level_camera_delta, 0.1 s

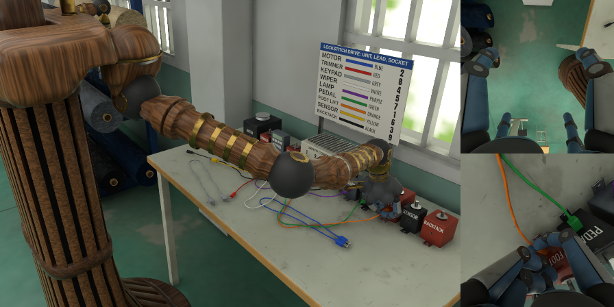R 510 801 1108, 27 94 20, 77 -34 55, 0, tips 0 33 124, 9 -6 163, -1 -29 69, -10 -6 163. L -581 478 1860, 0 100 0, 99 0 -13, 195, tips 0 110 179, 110 0 179, 0 -110 179, -110 0 179. Base. Camera 1640, -1 45 89, 100 2 0

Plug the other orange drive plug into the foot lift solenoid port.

R495502497500500500500t500501499i495499496m501503491r506499496 L500500500500500500500 B500500500
